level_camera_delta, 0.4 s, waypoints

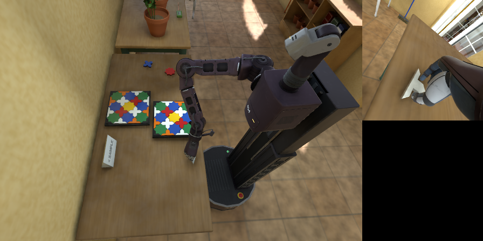R 119 957 380, 0 100 0, -27 0 -96, 17, tips 12 18 104, 13 60 105, 6 36 63, -8 34 55, -18 33 50. Base. Camera 979, 5 85 53, 100 -6 0

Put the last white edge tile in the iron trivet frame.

R500505500500500500492t500504500i500495500m500500500r500500500l500500500 B500500500
